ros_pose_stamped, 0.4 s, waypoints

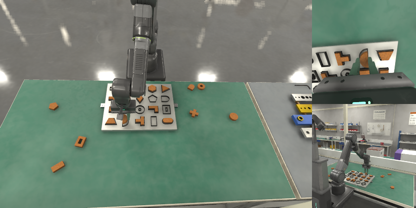R 509 -118 60, 0 0 -100, 0 -100 0, 23. Base. Camera 1004 -47 853, -59 9 -80, 6 100 7
pose: {position: {x: 0.5091, y: -0.1177, z: 0.0600}, orientation: {x: -1.000, y: -0.001, z: 0.001, w: 0.000}}
gripper: {position: 0.0235}
base: {forward: 0.0000, left: 0.0000, turn_left: 0.000}

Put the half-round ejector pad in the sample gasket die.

pose: {position: {x: 0.5084, y: -0.1160, z: 0.0517}, orientation: {x: -1.000, y: 0.003, z: 0.002, w: 0.000}}
gripper: {position: 0.0000}
